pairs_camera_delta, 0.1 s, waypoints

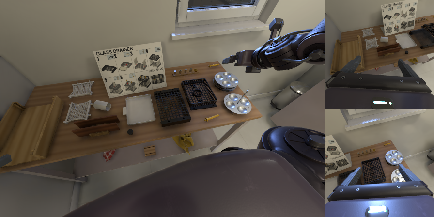R 320 -194 508, 4 -26 96, 100 3 -4, 110. L -446 118 293, 0 -27 96, 99 13 3, 110. Base. Head -23 55. Camera 661, 0 -58 -82

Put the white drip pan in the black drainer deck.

R: position x=+0 y=+0 z=+1 | L: position x=+1 y=-1 z=+0 | base forward=+8 left=+7 turn_left=-3.1
